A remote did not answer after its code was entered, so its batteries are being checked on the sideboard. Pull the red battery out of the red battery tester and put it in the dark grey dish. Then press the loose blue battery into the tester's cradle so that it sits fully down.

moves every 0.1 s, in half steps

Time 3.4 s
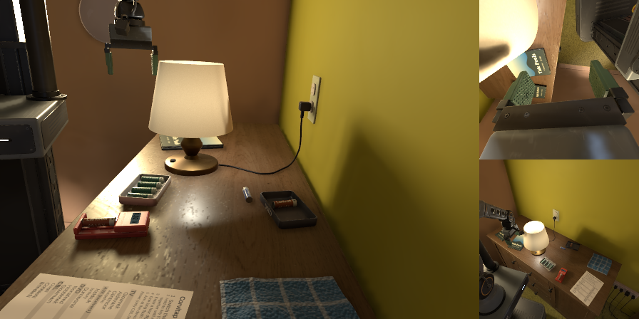C519 R432520454500600500406500466094e372421419

hold
R499502494500498500500
R494506482500494500493
R491514461500486500500
R486522436500476500491
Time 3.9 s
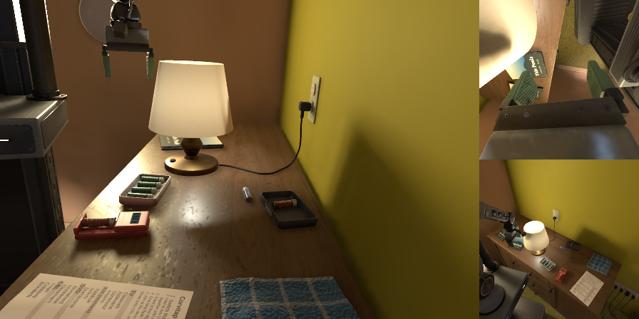C519 R431522448500600500409500459083e371421418

R487528417500468500500
R490534407500464500493
R497538403500460500500
R503542401500460500493
R510542402499458498500
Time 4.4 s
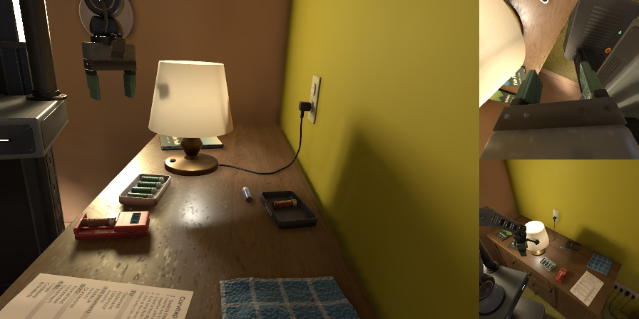C519 R429532424500600501428500431066e372420412

R517544402499458498493
R523544404497458499500
R525544404497458499493
R528544405498458501500
R528544405498458501493
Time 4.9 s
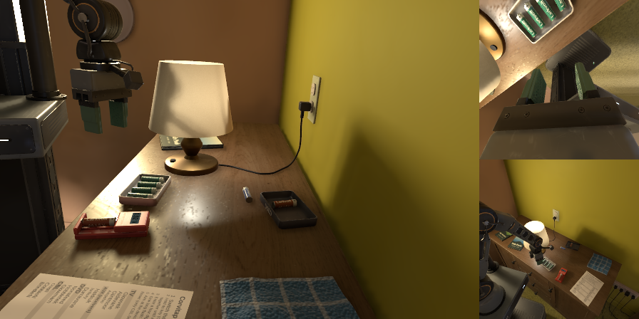C519 R435543399499600501459500409047e384425404

R528546405499458498500
R528546405499458498493
R528544405497458499500
R529544407497458499495
R527542410500460500500
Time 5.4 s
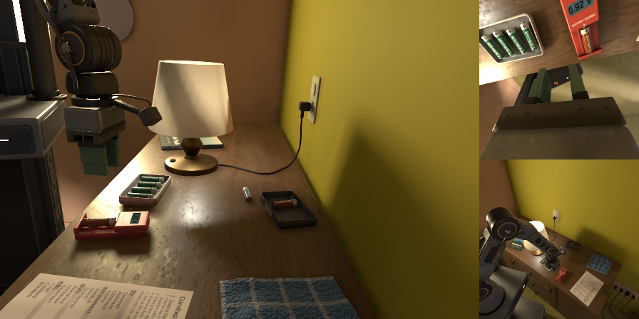C519 R443555374500600500496500400032e396434391

R525540416500462500500
R520532435497470499500
R514522457497480499500
R508510477500490500500
R504504491500496500497
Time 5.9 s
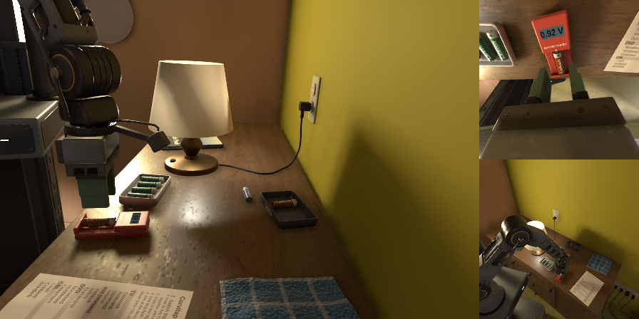C519 R446561362500600501516501401032e402442382

hold
hold
hold
hold
hold
R499508498500500500492
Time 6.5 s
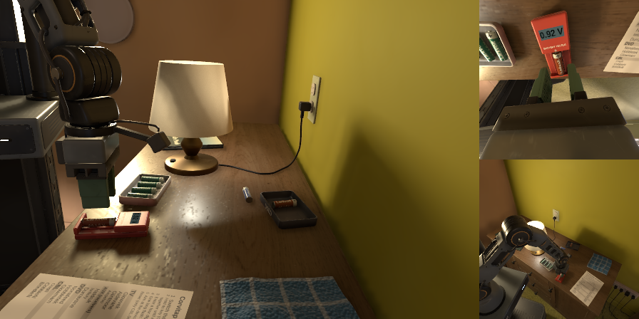C519 R446561362500600500516500401025e402442382

R497520499
R497530499
R498534501
R498530501
R498524501
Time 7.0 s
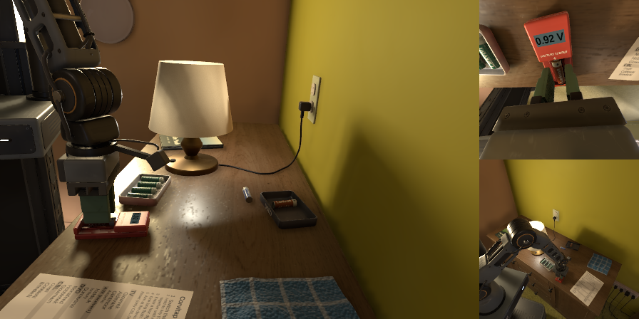C519 R446568362500600500516500401021e405447380

R500518500499500498500
R499516498
hold
R500502500
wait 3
R500498500500500500479
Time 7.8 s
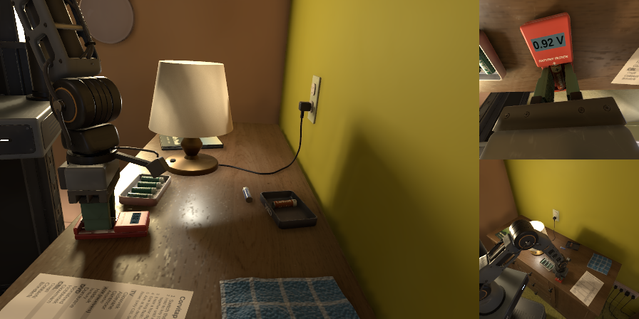C519 R446571361500600500516500401021e407449379

hold
hold
hold
hold
hold
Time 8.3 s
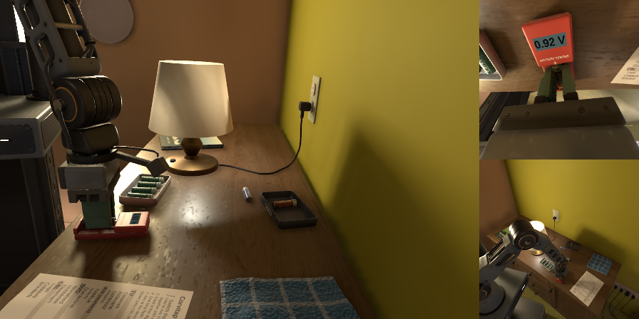C519 R446571361500600500516500401013e407448380

R500500500501500502500
R498500501500500507500
R497502499497500515500
R497500499495500524500
R497498499496500528500
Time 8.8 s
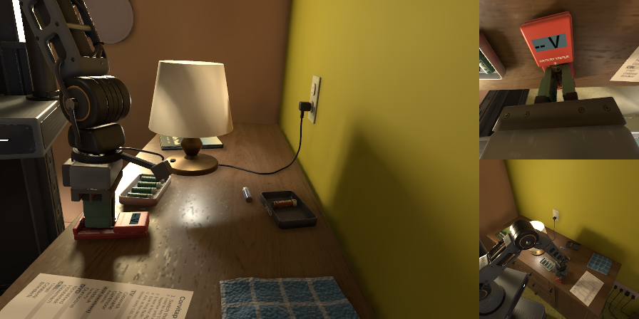C519 R446571361491600498516500401013e408450380

R498498501494500529500
R500496500496500528500
R500498500497500518500
hold
hold
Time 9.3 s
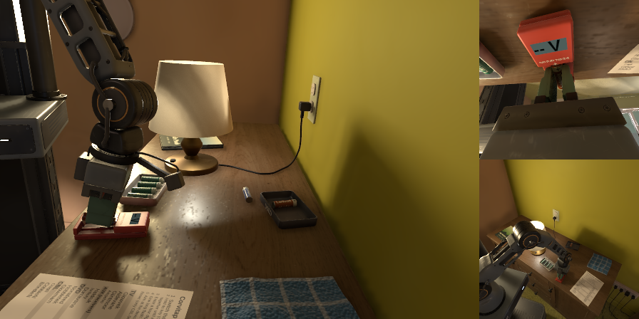C519 R446570361473596495516499401013e412454382

R497490499
R497476499
R503454501502496499500
R516444504504490495500
R551458512506474487500
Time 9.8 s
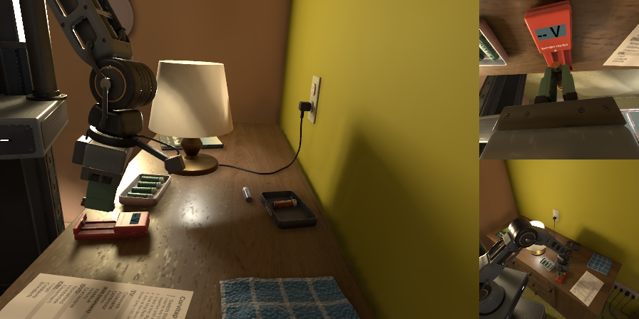C519 R447561362475597495520501402013e408449383

R587482519511456480500
R606498524511446475500
R608504523510446473500
R609504524507444473500
R611506523504444472500
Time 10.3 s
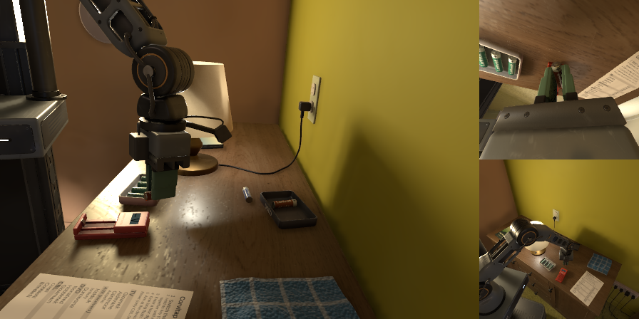C519 R473560367497600498561500421013e413454387

R612506525501444469500
R611504523498444469500
R611504523495444471500
R611504523492444470500
R611504523489446469500
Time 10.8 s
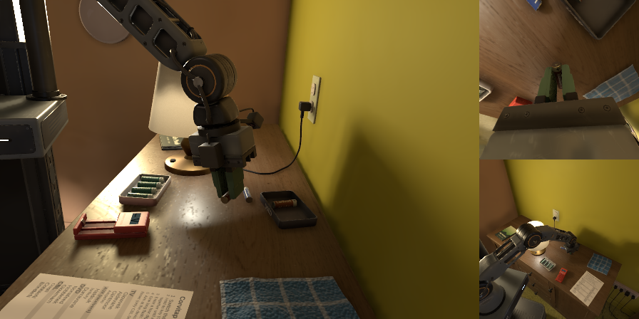C519 R502561374523597501590479461013e421467389

R609502524486448469500
R604504523485450470500
R592504518485456474500
R565502513489468481500
R540500509492480486500
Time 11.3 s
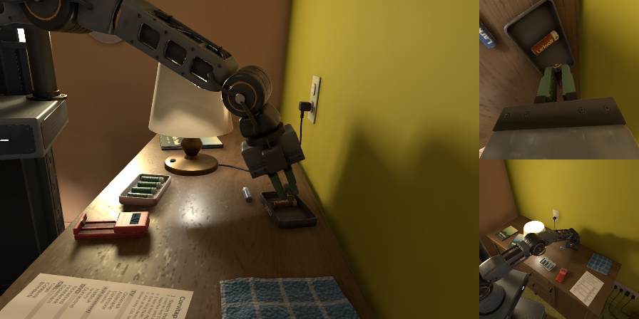C519 R526562379544590503590456503013e426487392

R519500505
hold
R502500499
hold
hold
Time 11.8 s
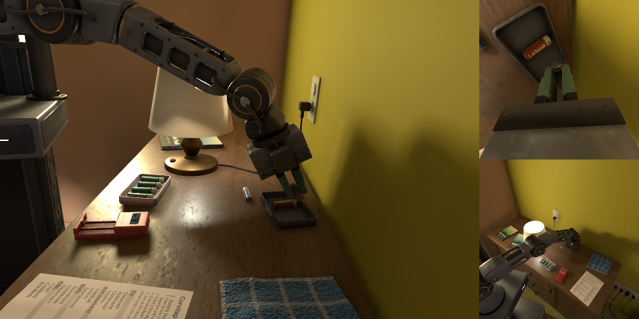C519 R529561380547588504588453507013e426491392

R501512497501500497500
R502526496500500496500
R502536496500500496500
R503536498500500496500
R502530499
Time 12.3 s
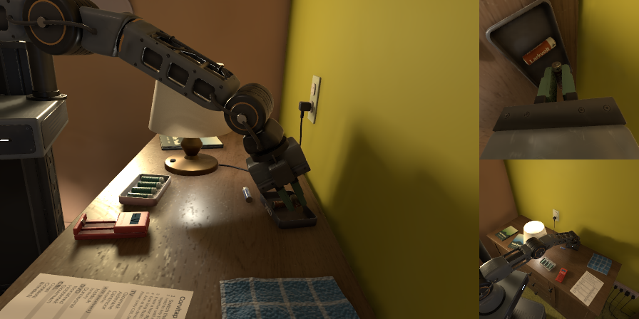C519 R530568379549587504587450507013e426496392

R502524499500500500510
R500512500500500500508
hold
hold
hold
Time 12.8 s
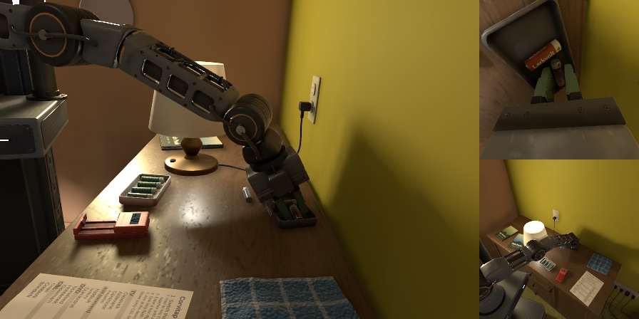C519 R530571379550587504586450507021e426499392

hold
hold
R499490498
R497478499
R496460500
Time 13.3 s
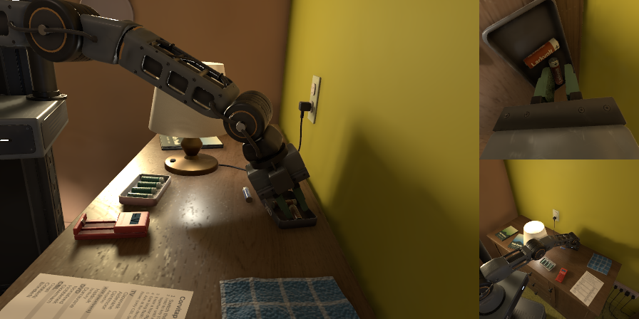C519 R530570379550587504586450507021e426496391

R490452506499500503503
R472458523498498517500
R452474544496494533506
R436492558493494543500
R431504564493494548506
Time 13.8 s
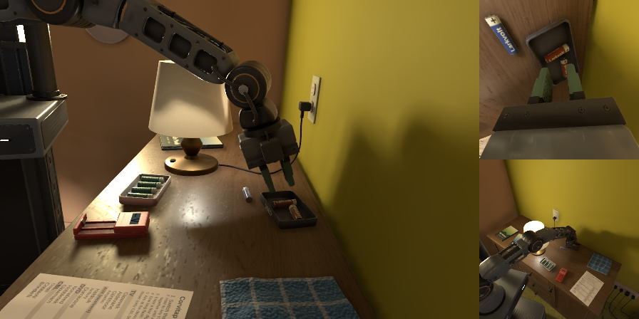C519 R520561387532595502594468511027e426483396

R434508562495494547500
R442506552496494541500
R458504539499494531500
R473502525499496519500
R487502510
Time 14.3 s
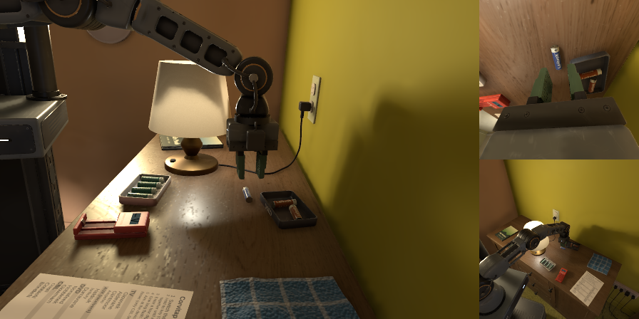C519 R508562399501600500599499516029e427484402

R495500503499500503500
hold
hold
R498514501500502500500
R497528499
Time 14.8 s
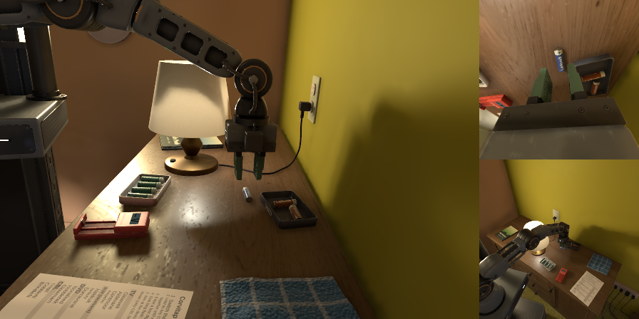C519 R507564399500600500599500515029e427484402

R497534499501502502500
R497532499
R497530499
R500526500
R500522500
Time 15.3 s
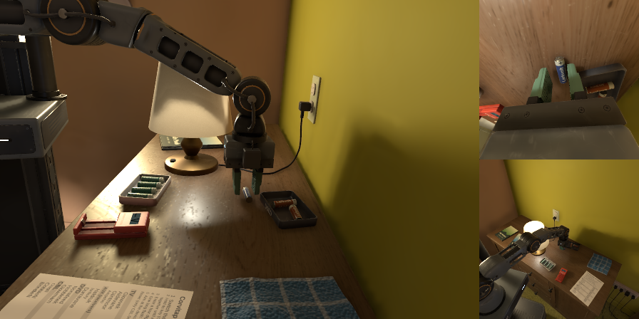C519 R506572399499600500599501514029e428491402

R500518500
R500510500
hold
hold
R500500500500500500471
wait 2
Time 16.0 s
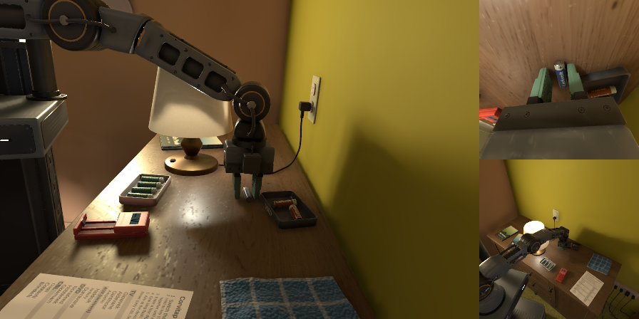C519 R506574399499600500599501514025e428493402

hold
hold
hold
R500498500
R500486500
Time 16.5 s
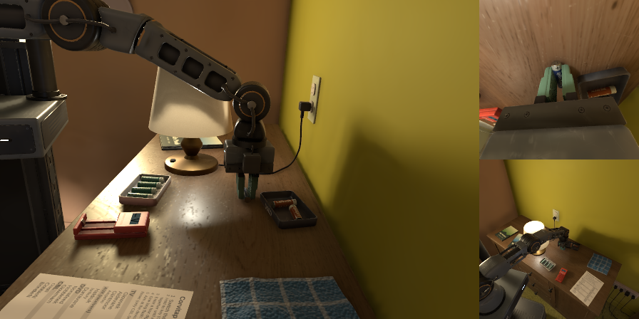C519 R506574399499600500599501514013e428493402

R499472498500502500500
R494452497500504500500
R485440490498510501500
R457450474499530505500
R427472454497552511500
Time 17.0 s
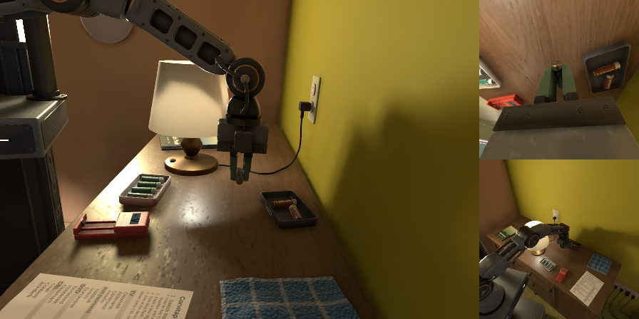C519 R500562395497600499600503499014e426478401

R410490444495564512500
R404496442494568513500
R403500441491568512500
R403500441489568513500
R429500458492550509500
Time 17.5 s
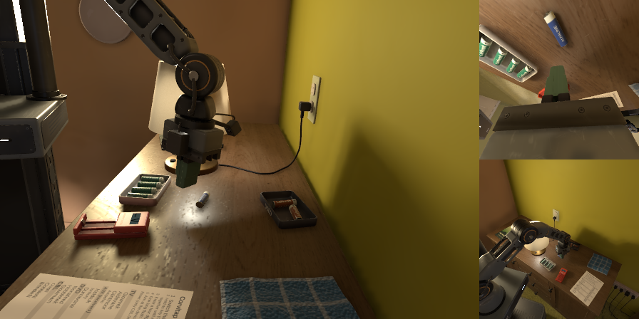C519 R475561380486599497581510442000e418460394

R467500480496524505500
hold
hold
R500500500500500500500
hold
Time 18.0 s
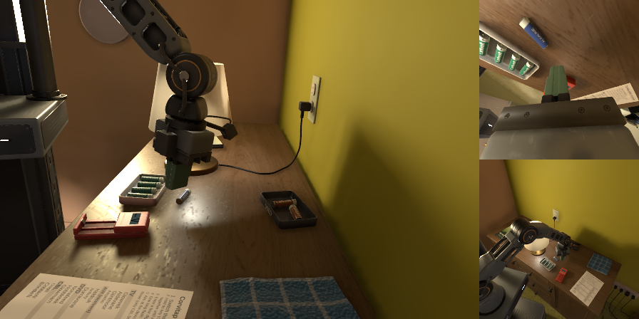C519 R474561379485599497577510437000e417458393

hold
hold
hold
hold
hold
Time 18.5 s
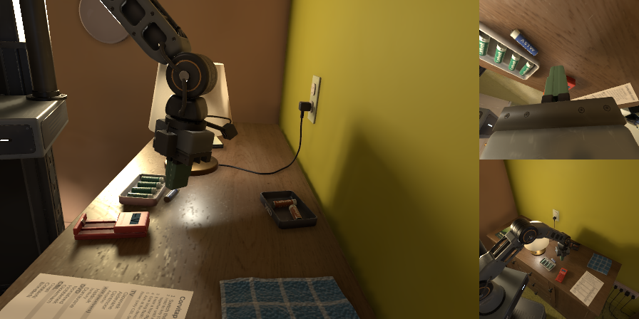C519 R474561379485599497577510437000e417458393

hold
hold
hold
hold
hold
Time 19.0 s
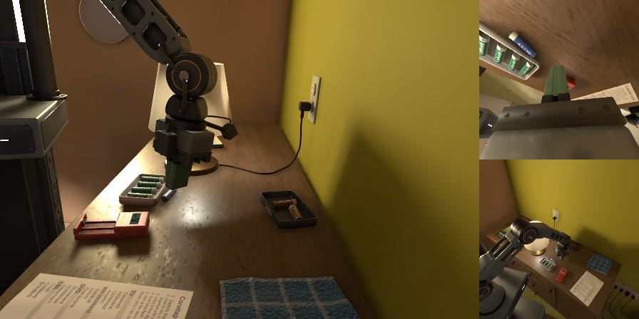C519 R474561379485599497577510437000e417458393

hold
hold
hold
R498500508498518497540
R495500519496538493540
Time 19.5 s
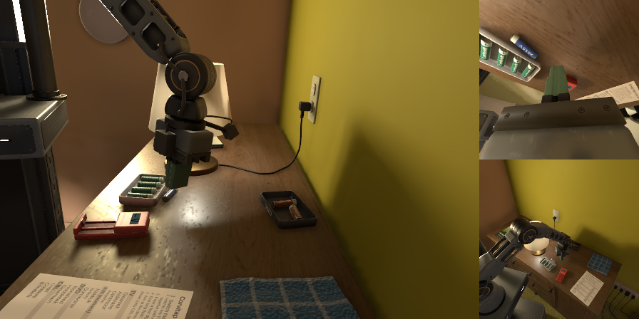C519 R473561380486599497572508431000e417457393

R493502527495554491540
R494502529494564490540
R493504532497568490540
R492502535497568490540
R492502535498568489534
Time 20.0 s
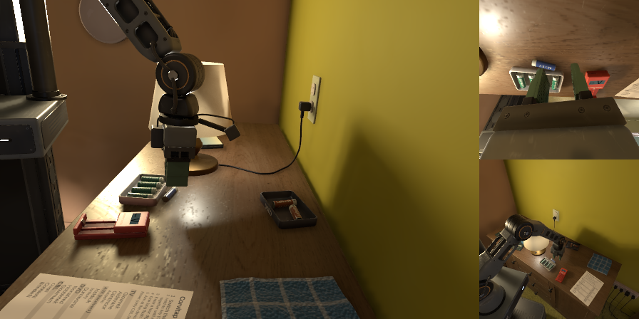C519 R471562388494600499522500402044e415453396

R493502532498568489500
R494502526499560491500
R494502522501548495500
R496502514502528496500
hold
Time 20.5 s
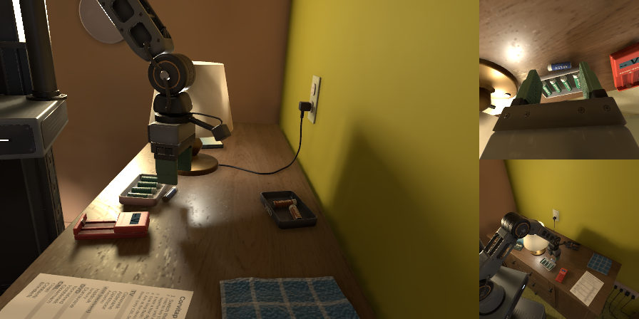C519 R470563394500600500480500402064e413450399

R500500500500500500500
hold
hold
R500508500
R500518500
R500530500
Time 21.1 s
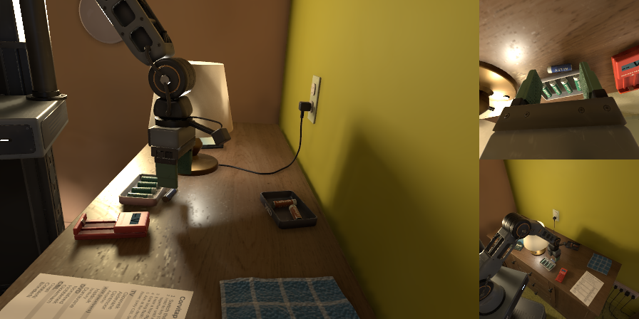C519 R470565394500600500481500402064e414451399

R500538500
R500536500
R498530501
R498524501
R500522500
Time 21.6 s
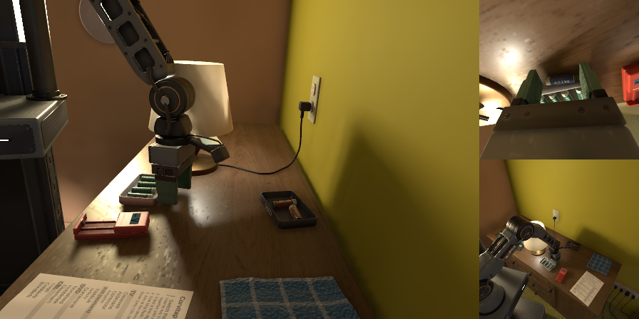C519 R470574394500600500481500402064e418457399

R502516499
R499512498
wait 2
R498500501
R498496501500500500474
hold
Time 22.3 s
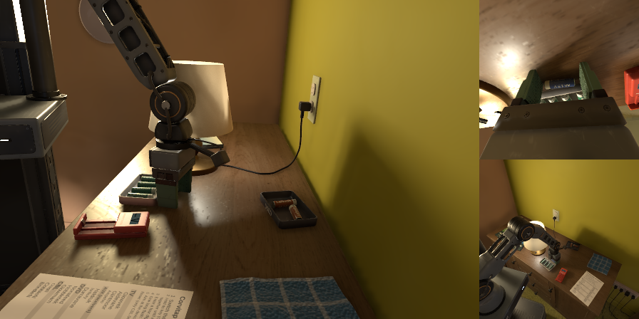C519 R470575394500600500481500402064e418458399

R500496500
hold
hold
hold
hold
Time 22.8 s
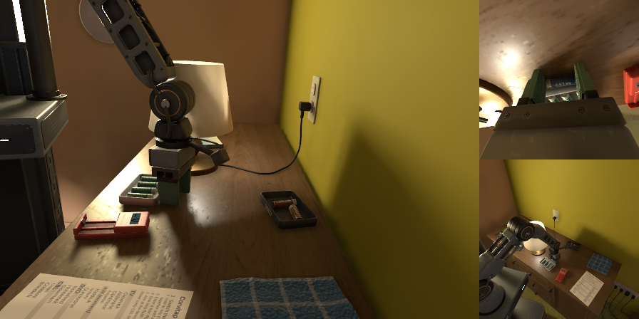C519 R470574394500600500481500402049e418458399

hold
R501500497
R508496491
R515492482
R523494473
R528498468
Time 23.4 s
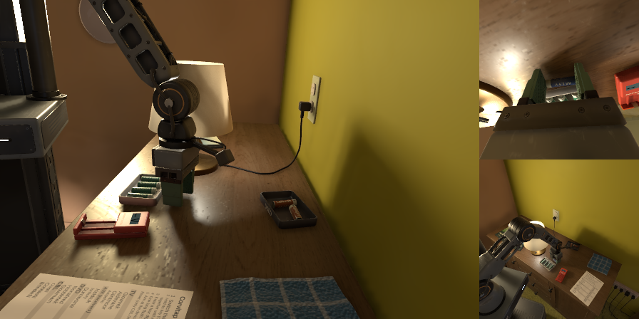C519 R473573391500600500481500402049e419459397

R525504472
R520508479500500500515
hold
R502502496
hold
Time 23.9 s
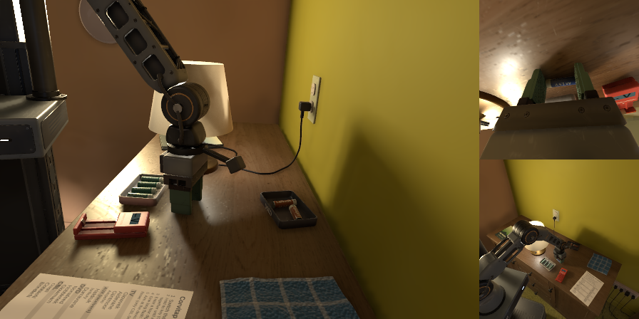C519 R477574386500600500481500402049e420463395

hold
hold
hold
hold
R500488500
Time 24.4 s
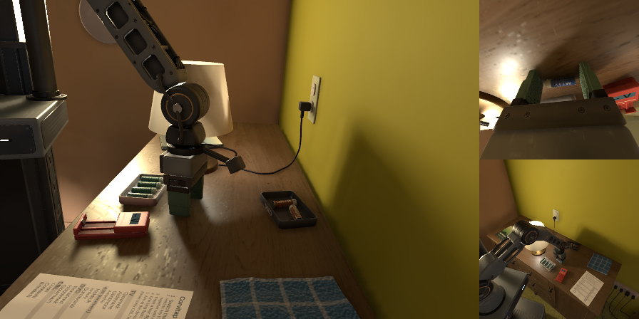C519 R477574386500600500481500402064e420463395

R500476500
R500464500500490500497
R499458498500476500492
R497466499500456500500
R496482500500440500491
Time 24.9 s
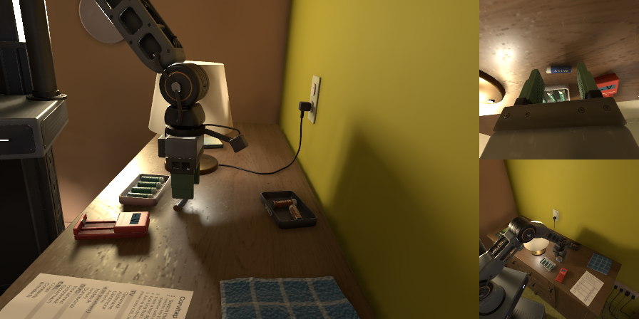C519 R477566386500600500504500400052e417457395

R495492503500430500500
R496492500500430500494
R494492501498428501500
R494494501498428501494
R495494503500428500500
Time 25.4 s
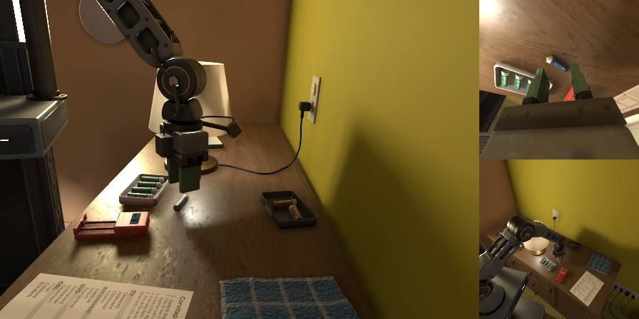C519 R476564386500600500564500423039e416455396

R496494500500430500495
R496492500500430500500
R496492500500430500496
R496494500500438500500
R496496500500452500500
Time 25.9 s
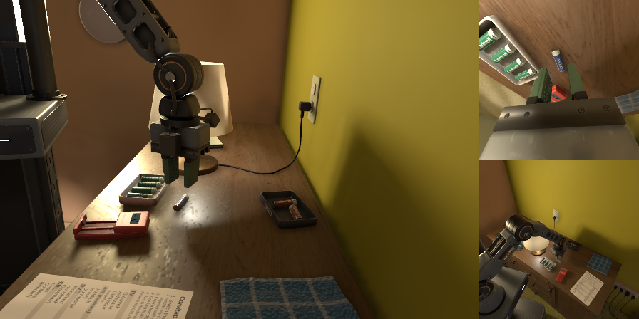C519 R474562387500600500596500473030e415453396

R498498501500472500500
hold
R500500500
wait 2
R500510500500500500500
R501520497
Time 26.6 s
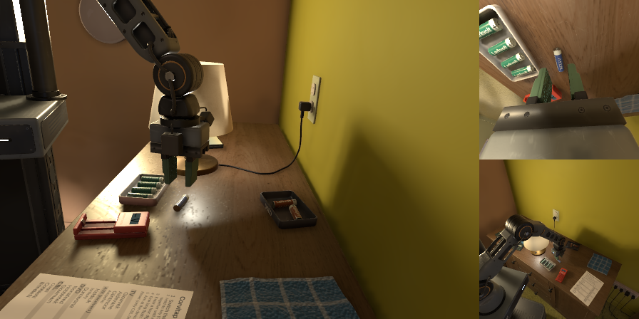C519 R474563387500600500598500481030e415453396

R501534497
R502540496500498500500
R502536499
R500526500
R500518500
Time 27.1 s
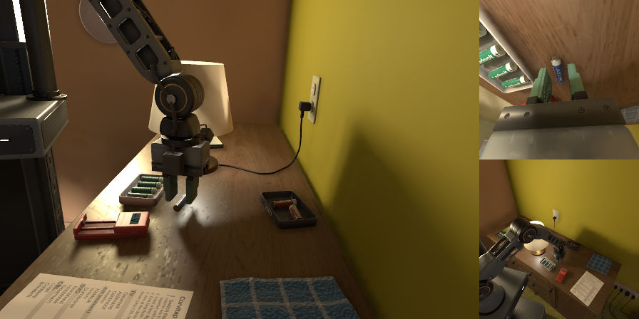C519 R475571386500600500598500482030e418459395

R500516500
R500510500
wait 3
R500500500500500500470
hold
hold
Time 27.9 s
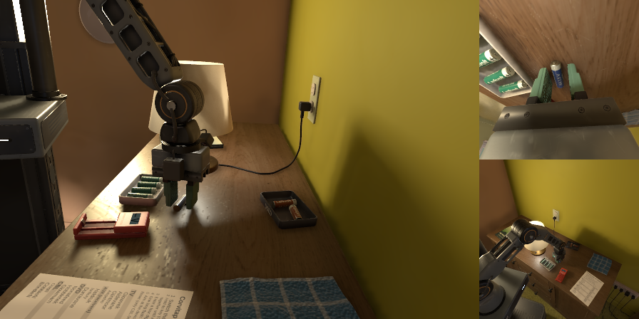C519 R475574386500600500598500482030e419461395

hold
hold
hold
hold
hold
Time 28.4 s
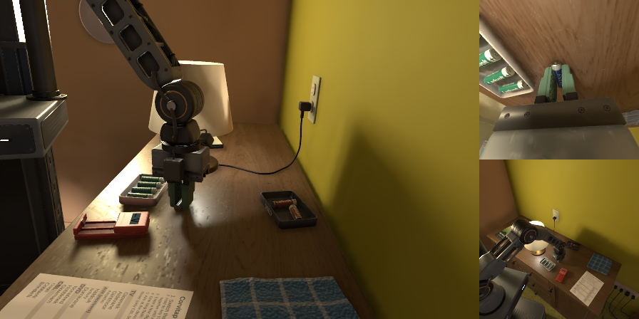C519 R475574386500600500598500482013e419461395

R500492500
R500480500
R496462498500504500500
R493444495500508500500
R480444482499524505500
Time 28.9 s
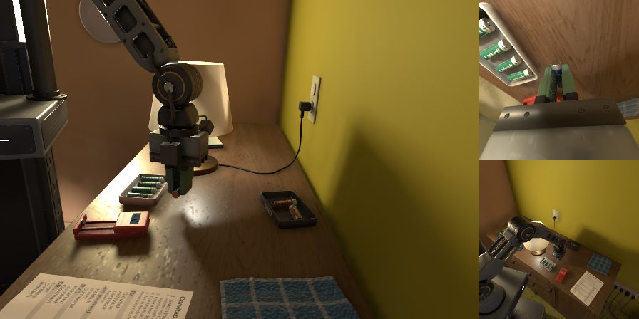C519 R474565385500600500597500477013e416455395

R457462465496548514500
R441482451494566517500
R437494447491572517500
R434498446488574516500
R434500446486574515500
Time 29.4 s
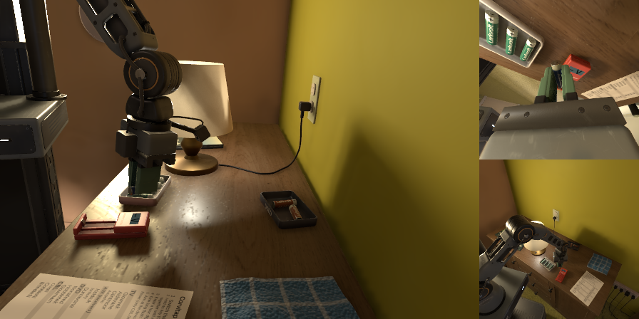C519 R458561372485599497566508425013e411449390

R437500447483572515500
R438500448481570516500
R447498457483560515500
R463498468487544510500
R480498482491526505500
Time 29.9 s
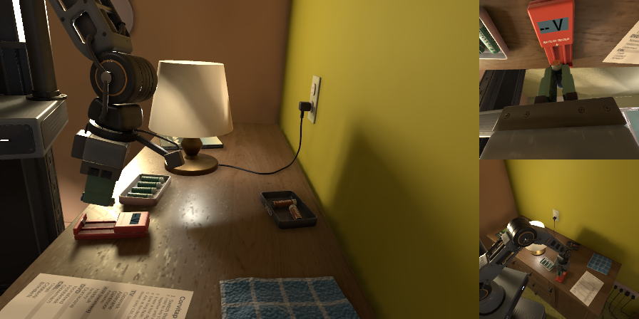C519 R445561361472596495519500402013e408448384

R492500493
hold
R500500500
hold
R500504500
R498512501
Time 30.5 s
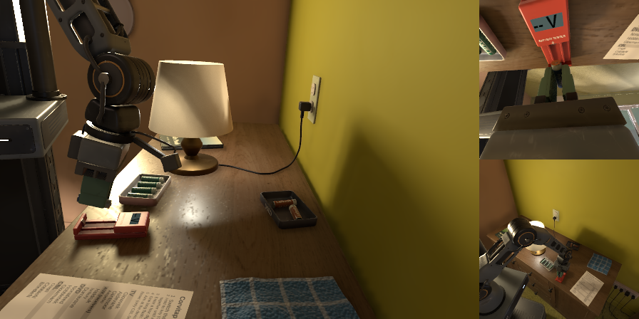C519 R444561361471596495516500401013e408448383

R497520499501500502500
R497524499
R500524500499500503500
R503520501
R505514501500500500500
